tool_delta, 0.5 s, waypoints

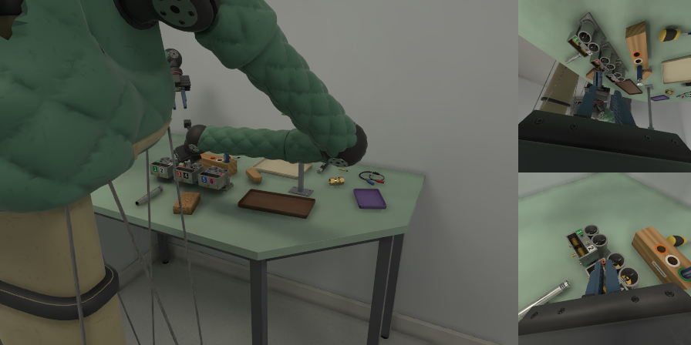R -282 554 1402, -40 61 68, 79 -15 60, 6. L -317 398 1576, 21 75 -62, 95 0 31, 30. Base. Camera 658, -1 40 92, 100 1 0

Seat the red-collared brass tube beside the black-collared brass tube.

R498503501510500513498 L500500500500501500500 B500500500
